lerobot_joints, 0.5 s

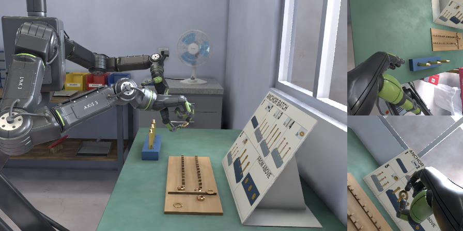R joints -14 48 11 127 29 -43 14, 469 -350 176, 53 -8 -84, 83 21 51, 11, tips 17 28 107, 18 64 108, 7 45 64, -10 42 57, -22 41 52. L joints 55 47 -50 77 110 -86 38, 466 182 189, -65 -67 -36, -68 31 66, 96, tips 15 12 123, 21 -106 124, 4 -106 125, -13 -107 122, -28 -104 102. Torso joints 440. Base. Camera 186 -1312 441, 24 94 -23, 97 -24 2
{"right_j1.pos": -13.9, "right_j2.pos": 48.5, "right_j3.pos": 11.0, "right_j4.pos": 126.7, "right_j5.pos": 28.9, "right_j6.pos": -42.7, "right_j7.pos": 13.6, "right_grip.pos": 12, "right_thumb_x.pos": 17.4, "right_thumb_y.pos": 28.3, "right_thumb_z.pos": 106.8, "right_index_x.pos": 18.1, "right_index_y.pos": 64.3, "right_index_z.pos": 108.1, "right_middle_x.pos": 6.6, "right_middle_y.pos": 44.9, "right_middle_z.pos": 64.1, "right_ring_x.pos": -10.3, "right_ring_y.pos": 41.6, "right_ring_z.pos": 57.3, "right_little_x.pos": -21.7, "right_little_y.pos": 41.2, "right_little_z.pos": 51.9, "left_j1.pos": 55.1, "left_j2.pos": 46.8, "left_j3.pos": -50.4, "left_j4.pos": 76.6, "left_j5.pos": 110.1, "left_j6.pos": -85.6, "left_j7.pos": 37.8, "left_grip.pos": 100, "left_thumb_x.pos": 15.1, "left_thumb_y.pos": 12.0, "left_thumb_z.pos": 123.1, "left_index_x.pos": 21.1, "left_index_y.pos": -105.7, "left_index_z.pos": 124.2, "left_middle_x.pos": 4.0, "left_middle_y.pos": -106.2, "left_middle_z.pos": 125.3, "left_ring_x.pos": -12.5, "left_ring_y.pos": -106.9, "left_ring_z.pos": 121.6, "left_little_x.pos": -28.1, "left_little_y.pos": -104.4, "left_little_z.pos": 102.2, "t1.pos": 439.8, "forward.pos": 0.0, "left.pos": 0.0, "turn_left.pos": 0.0}

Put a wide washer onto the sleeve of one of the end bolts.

{"right_j1.pos": -1.5, "right_j2.pos": 37.8, "right_j3.pos": -8.5, "right_j4.pos": 135.9, "right_j5.pos": 13.1, "right_j6.pos": -57.2, "right_j7.pos": 13.2, "right_grip.pos": 0, "right_thumb_x.pos": 18.0, "right_thumb_y.pos": 30.9, "right_thumb_z.pos": 105.6, "right_index_x.pos": 18.7, "right_index_y.pos": 59.3, "right_index_z.pos": 106.5, "right_middle_x.pos": 6.6, "right_middle_y.pos": 44.9, "right_middle_z.pos": 64.0, "right_ring_x.pos": -10.5, "right_ring_y.pos": 41.8, "right_ring_z.pos": 57.2, "right_little_x.pos": -21.3, "right_little_y.pos": 41.2, "right_little_z.pos": 51.8, "left_j1.pos": 55.1, "left_j2.pos": 46.8, "left_j3.pos": -50.4, "left_j4.pos": 76.6, "left_j5.pos": 110.2, "left_j6.pos": -85.5, "left_j7.pos": 37.9, "left_grip.pos": 100, "left_thumb_x.pos": 15.0, "left_thumb_y.pos": 11.9, "left_thumb_z.pos": 123.1, "left_index_x.pos": 21.1, "left_index_y.pos": -105.6, "left_index_z.pos": 124.2, "left_middle_x.pos": 3.9, "left_middle_y.pos": -106.2, "left_middle_z.pos": 125.3, "left_ring_x.pos": -12.6, "left_ring_y.pos": -106.9, "left_ring_z.pos": 121.5, "left_little_x.pos": -28.2, "left_little_y.pos": -104.4, "left_little_z.pos": 102.2, "t1.pos": 439.8, "forward.pos": 0.1, "left.pos": 0.0, "turn_left.pos": 0.0}
